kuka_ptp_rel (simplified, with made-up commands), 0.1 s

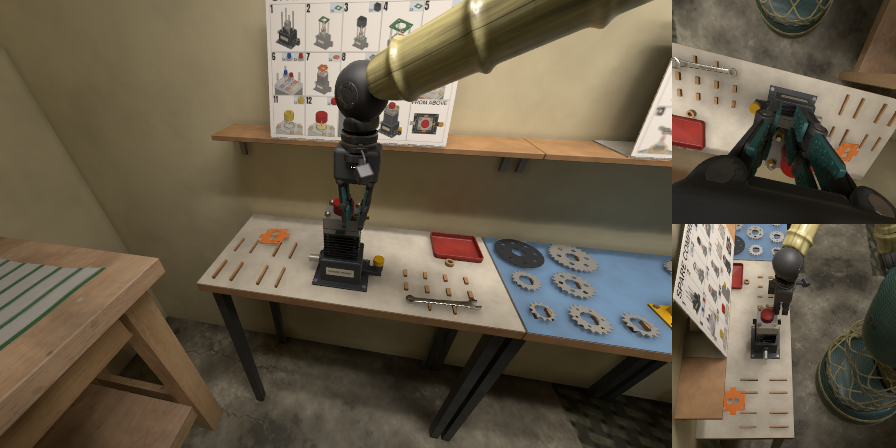R joints 155 20 44 114 -35 -64 66, 585 -27 220, 1 1 -100, 21 98 1, 18. Torso joints 443. Camera 137 3 509, 82 2 -57, 2 -100 0

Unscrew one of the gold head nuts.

PTP_REL {A1 -1.47, A2 1.85, A3 1.88, A4 0.16, A5 -2.11, A6 -1.44, A7 -8.21}
GRIP(0.5)
